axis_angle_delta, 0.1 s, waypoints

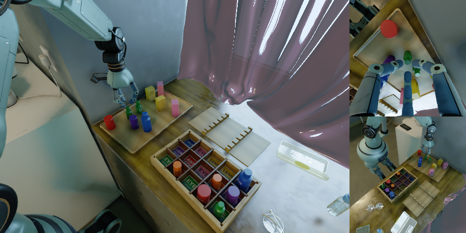R 433 209 97, -1 -1 -100, 94 34 -1, 24, tips 0 -20 147, 17 10 147, -17 10 147. Base. Camera 102 -340 573, 55 48 -68, 64 -77 -3

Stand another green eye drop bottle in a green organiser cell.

position: 0.0 0.0 -1.6; rotation: 0.83 -0.54 -0.11 0.4; gripper: 2.4; thumb: 0.0 0.0 0.0; index: 0.0 0.0 0.0; middle: 0.0 0.0 0.0
base: 0.0 0.0 0.0
